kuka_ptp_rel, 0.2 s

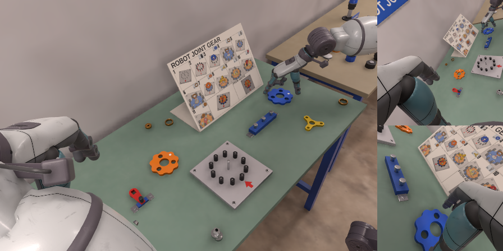R joints 132 85 -94 125 81 -55 17, 634 -354 36, 1 0 -100, 90 44 1, 80, tips 21 -10 153, 21 126 154, 9 54 93. L joints 149 60 -56 61 104 -115 -35, 669 560 479, 0 0 -100, -61 79 0, 119, tips 21 14 152, 30 -130 154, 6 -130 154. Torso joints 279. Base. Camera 380 644 820, 45 -56 -70, -83 -55 -9

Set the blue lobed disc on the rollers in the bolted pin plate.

R: PTP_REL {A1 -1.36, A2 -0.05, A3 -0.48, A4 -0.28, A5 -1.10, A6 1.27, A7 0.28}
R: GRIP(80.7)
